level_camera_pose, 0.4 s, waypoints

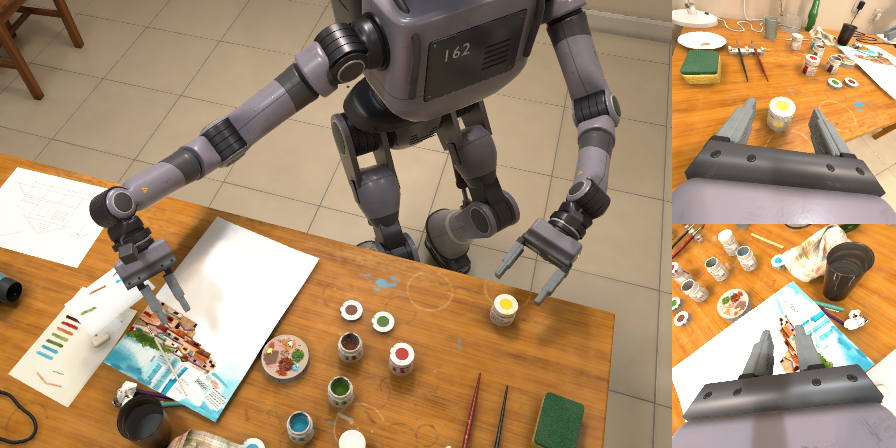R -328 946 518, 42 68 -60, -83 2 -56, 32. L 299 985 579, -66 34 -67, -71 0 70, 75. Camera 1055, -3 80 59, 100 4 0
R418737380542568440417502444032 L575746395434534433429500570075

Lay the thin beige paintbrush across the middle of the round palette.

R409752370538570440415501447032
